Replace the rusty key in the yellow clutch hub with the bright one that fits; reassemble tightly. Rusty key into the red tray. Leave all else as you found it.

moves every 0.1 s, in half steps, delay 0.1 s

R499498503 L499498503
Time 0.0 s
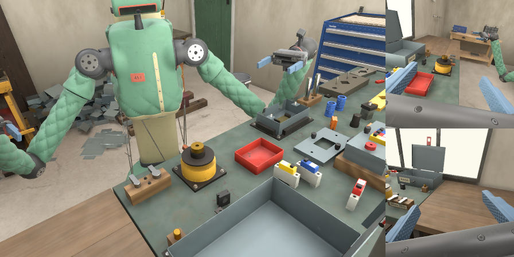C532 R371582375577507436441469425110e302682475 L561579464426507433434506574110e590685559

B496500506
B488500521
B478499538
B470499549
B468499552
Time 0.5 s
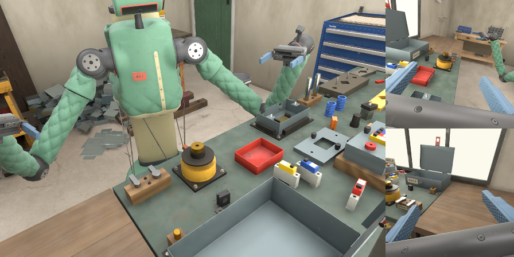C532 R390582379583507445449469420110e310682471 L570579487433507426426506567110e588685585

B471499547
B480499534
B491500516
hold
L498498496
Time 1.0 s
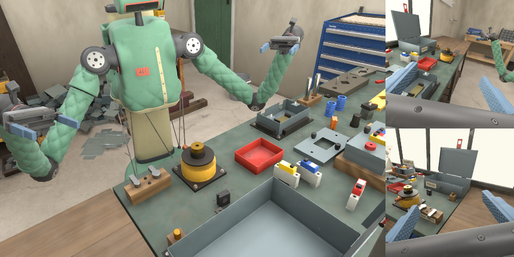C532 R408583384588507453457469415110e320682468 L576579510441507420420506559110e585685609

R498494505
hold
hold
hold
hold
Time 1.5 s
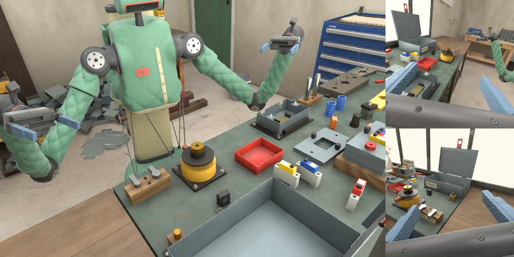C532 R408582385588507453458469415110e320682468 L576579510441507419420506559110e585685609

hold
hold
L490492493501502493460
L480488480503504483460
L467480460508506468460
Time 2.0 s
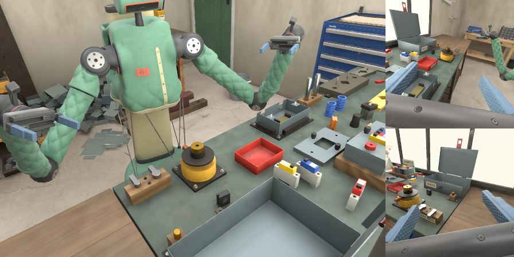C532 R408582385588507453457469415110e320682468 L574578508440512421421510561087e588682608

L456472445510508454469
L452468443511508451500
L454472446508510455500
L458474451507510457500e568368480
L464478455508510464500e559372491
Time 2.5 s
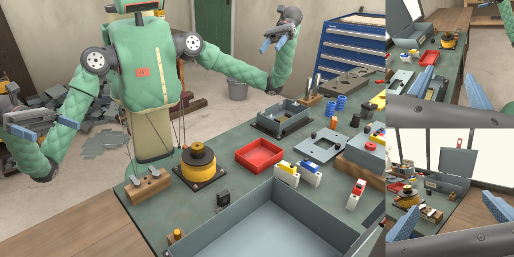C532 R408582384588507453457469415110e320682468 L563572492445543428436534569056e610649604

L468482462506510469500e538402468
L468486462507512471500
L467486460507514471500
L465486456506516469500
L462484455508516468500
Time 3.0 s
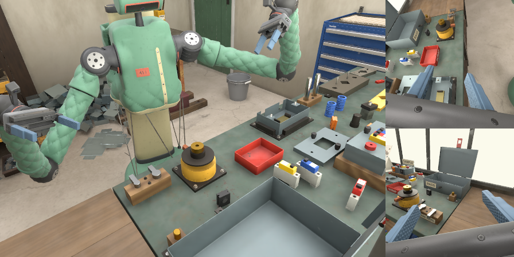C532 R408582384588507453457469415110e320682468 L554569480452563439458545579056e616629588

L461484452508518468500
L453486444508524464500
L447490436511528460500
L441492428512532458500
L438494425512536459500
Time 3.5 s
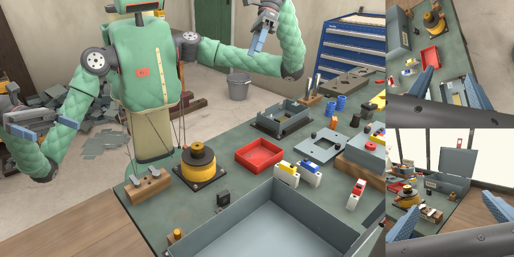C532 R408582384588507453457469415110e319682468 L542566463466583456495545589056e611613553

L437498423511540462500e461426395
L439502422512542464500e470396424
Re504502500 L443508427512540468500e472390442
L440512426512542473500e466396443
L441518421511544475500e460400446
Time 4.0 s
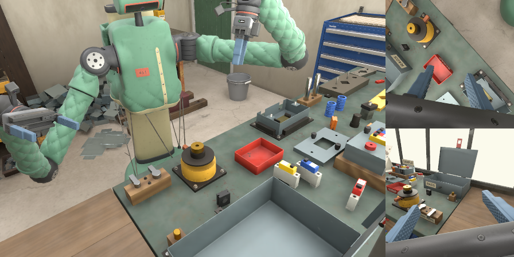C532 R408582385588507453457469415110e319682468 L524568441483596479544527586056e602586531

L443522422508542479500e451400445
L443528427510542482500e448410449
L443532427509542485500e440420444
L445534426508542488500e434438440
L444538424507542490500e427456434
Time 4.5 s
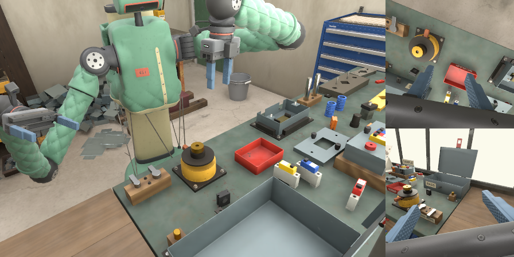C532 R408582384588507453457469415110e319682468 L508577419495600494578508563056e587560516

L445542426506540493500e426490428
L445548426504540494500e426518424
L448548433501538497500e430528428
L453544440501534497500
L465532456501526497500
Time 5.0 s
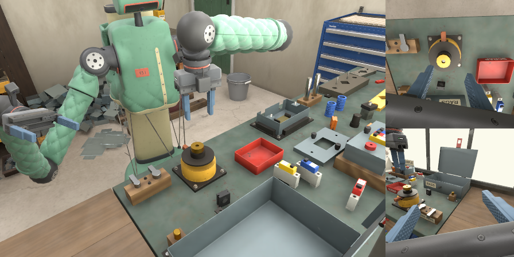C532 R408582384588507453457469415110e319682468 L494590399500600500595500531056e568561499

L478518475500516500500
L491506489500508500500
hold
L501498502498500501500
hold
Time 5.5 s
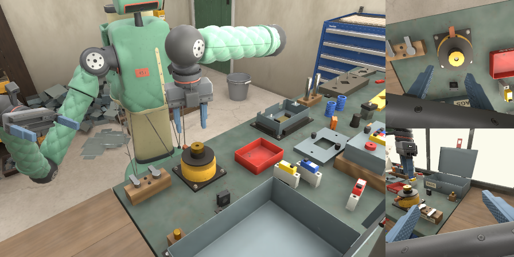C532 R408582385588507453457469415110e319681468 L491592395500600500597500523056e564562495

hold
L502506505
L506518508500498500500
L513538514
L517558519500498500500
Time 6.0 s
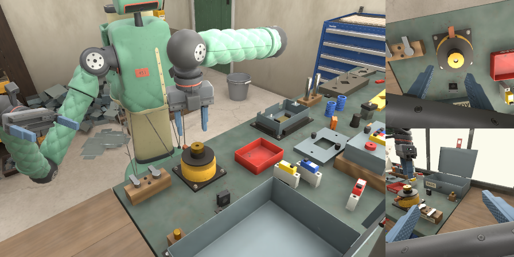C532 R408582384588507453457469415110e319681468 L492597396500600500597500524056e567565496

L515564515500498500500
L508558507500498500500
L500542504
L500530504
L502514504
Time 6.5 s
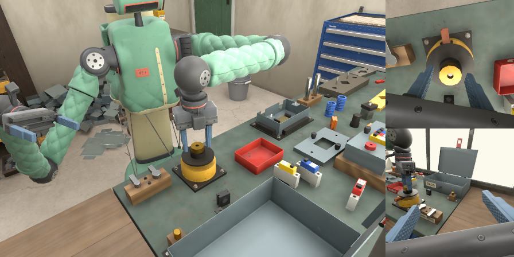C532 R408582384588507453457469415110e319682468 L494612398500600500597500525056e570572497

hold
hold
L501496502500500500460
L501496502500500500460
L501496502500500500460
L502496504500500500460
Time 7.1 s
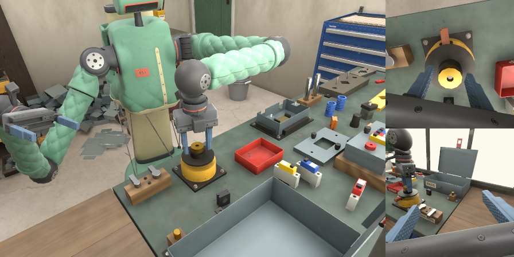C532 R408582384588507453457469415110e319682468 L494612398500600500597500525039e571573497

L499496503498500501490
L499496503500500500490
L500496504500500500490
hold
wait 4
L499496503500472500500
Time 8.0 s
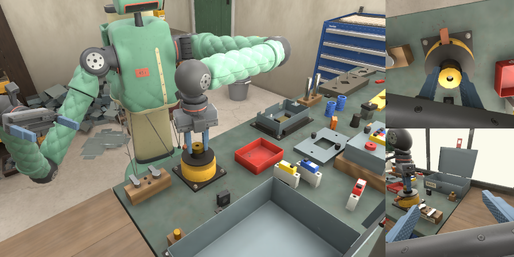C532 R408582384588507453457469415110e319682468 L494612398500600500597500525035e571573497

L499496503500440500500
L499496503498414501500e490492493
L499496503498398501500
L499496503498396501500
L499496503498396501500
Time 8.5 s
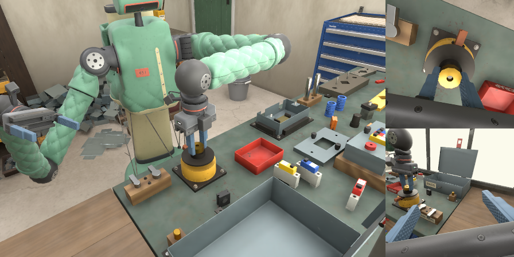C532 R408582384588507453457469415110e319682468 L494612398500600500559500581035e571570498

L499496503498396501500
L499496503500394500500
L499496503500394500500
L498496501499394498500e489488494
L498496501499394498500
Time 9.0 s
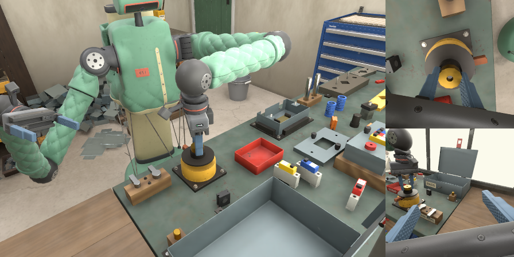C532 R408582385588507453457469415110e319682468 L494612398500600501464499593035e570567499

L498496501500394500500
L500496500498394501500
L500496500499394498500
L500496500499394498500e486486493
L500496500497394499500
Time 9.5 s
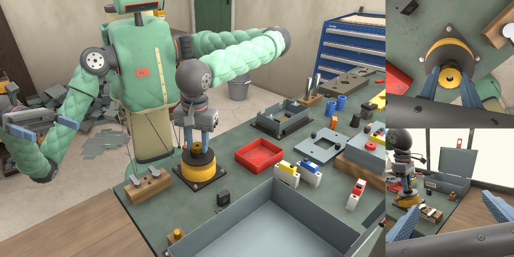C532 R408582385588507453457469415110e319682468 L494612398500600501402500520035e570562499

L500496500497394499500
L500496500499396498500
L500496500499394498500e487484495
L500496500499394498500
L502496499499394498500
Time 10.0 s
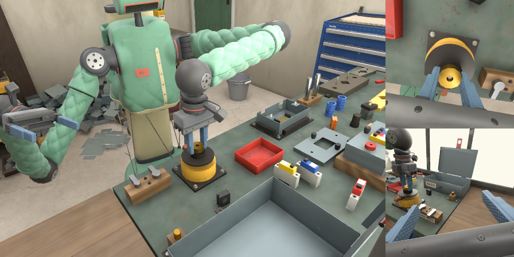C532 R408582384588507453457469415110e319682468 L494612398499600500431500428035e569557500

L503496501499394498500
L503496501499394498500
L503496501500398500500e481478493
L501496502500412500500
L501496502502428499512
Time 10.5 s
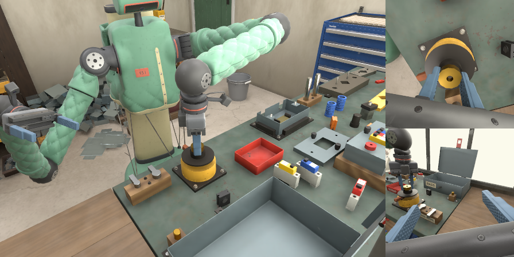C532 R408582384588507453457469415110e319682468 L494612398500600500521500402035e568551502

L501496502502460499500
L501496502500486500500
hold
hold
hold
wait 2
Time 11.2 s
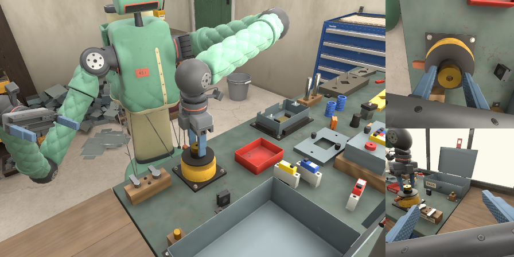C532 R408582384588507453457469415110e319682468 L494612398500600500545500411047e567549502

L502496505
L502494505
hold
hold
hold
L502498504500530500500
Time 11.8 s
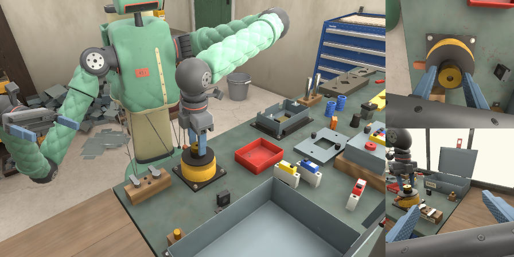C532 R408582384588507453457469415110e319682468 L494611398500600500545500411047e567549502

L502498504500562500500
L502498504500584500500
L502496504500600500500
L501496502500608500500
L501496502500608500500
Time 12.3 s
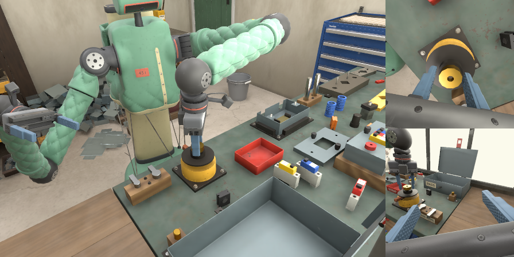C532 R408582384588507453457469415110e319682468 L494612398500600501466501406047e569555501

L499496503498608501500
L502498504498608501500
L502498504500610500500e495524489
L502498504500608500500
L499496503500608500500
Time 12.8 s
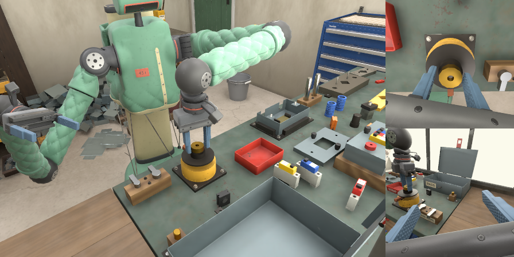C532 R408582384588507453457469415110e319682468 L494612398500600500402500482047e570561500

L501498502500608500500
L501498502500608500500
L502496504500608500500
L502496504500608500500e493520490
L501496502498608501500
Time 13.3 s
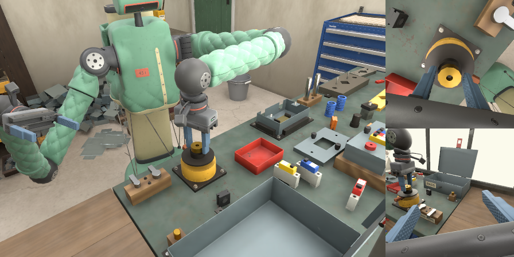C532 R408582384588507453457469415110e319682468 L494612398500600500434500575047e570566499

L501498502500608500500
L502498504500608500500
L500498504501610502500
L502496504500608500500e494516492
L501496502500608500500
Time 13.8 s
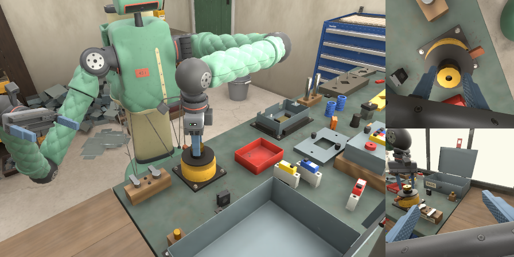C532 R408582384588507453457469415110e319682468 L494612398500600500531500595047e571570498

L499496503500608500500
L499498503500608500500
L501498502500608500500
L502498504500608500500
L502496504500608500500
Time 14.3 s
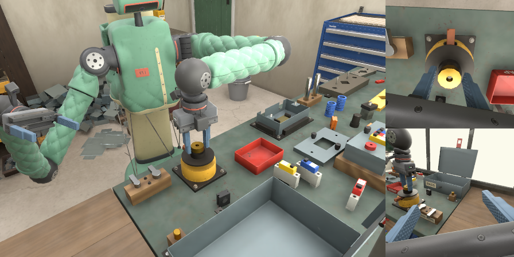C532 R408582384588507453457469415110e319681468 L494612398500600500597500522047e571573498

L501496502500592500500e489508490
L501498502500572500500
L502498504500542500500
L502498504
hold
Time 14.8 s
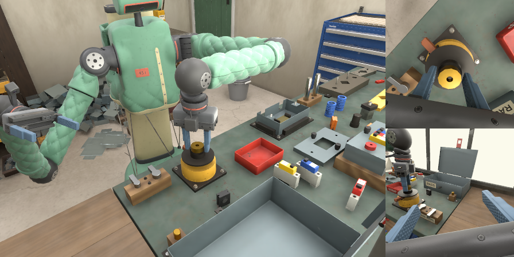C532 R408582384588507453457469415110e319682468 L494612398500600500595500468047e571574497

L501496502500500500460
L501496502500500500460
L501496502498500501460
L502498504498500501460
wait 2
L502498504500494500500
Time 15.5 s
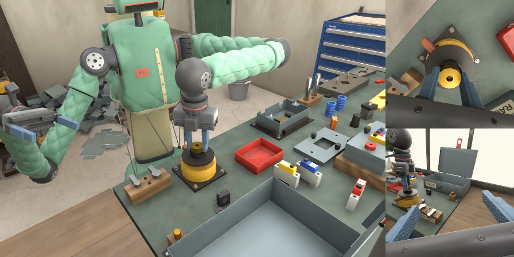C532 R408582384588507453457469415110e319682468 L494612398500600500595500468035e571574498

L502498504500470500500
L502496504500442500500
L502496504500416500500
L502496504500398500500
L502496504500390500500
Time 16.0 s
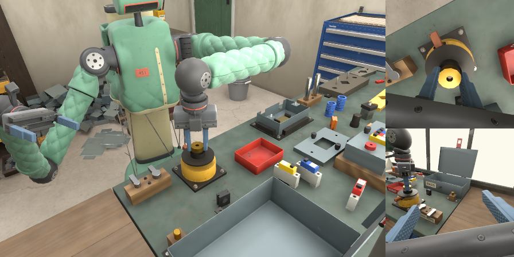C532 R408582384588507453457469415110e319682468 L494611398500600500598500518035e571573498

L502496504500392500500e491492495
L502496504500394500500
L502496504500390500500
L502496504500388500500
L502496504500390500500
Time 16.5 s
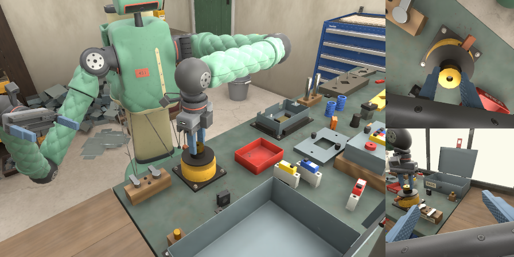C532 R408582384588507453457469415110e319682468 L494611398500600500535500594035e571569498

L502496505500392500500e491490495
L502496505500392500500
L502496505500390500500
L502496505500392500500
L502496505500392500500
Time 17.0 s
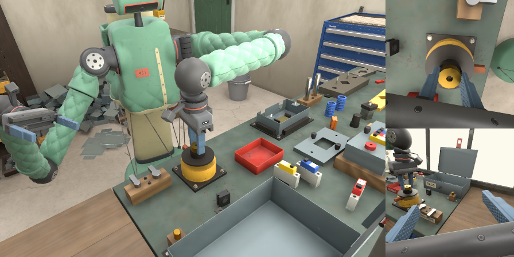C532 R408582384588507453457469415110e319682468 L494611398500600500438500578035e571566499

L502496505500390500500e488488492
L502496505500390500500
L501496506500390500500
L501496506500388500500
L501496506500390500500
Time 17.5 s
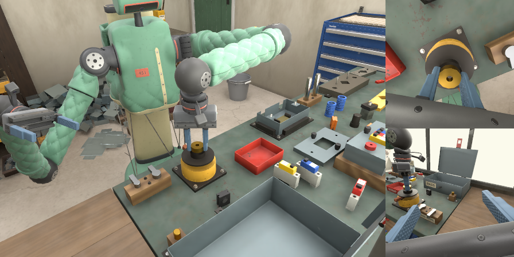C532 R408582384588507453457469415110e319682468 L494611398500600500401500487035e570561500

L501496506500390500500e486484493
L501496506500390500500
L501496506500390500500
L501496506500392500500
L501496506500390500500
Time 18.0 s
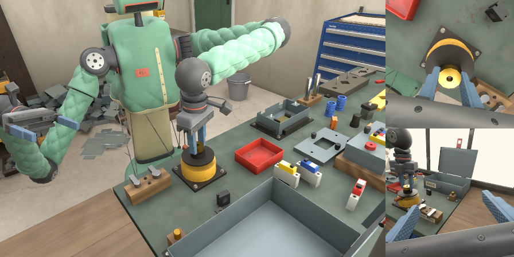C532 R408582384588507453457469415110e319682468 L494611398500600500462500408035e569555501

L501496506500394500500e484482494
L500496504500406500500
L500496504500428500512
L500496504500458500500
L500496504500484500500
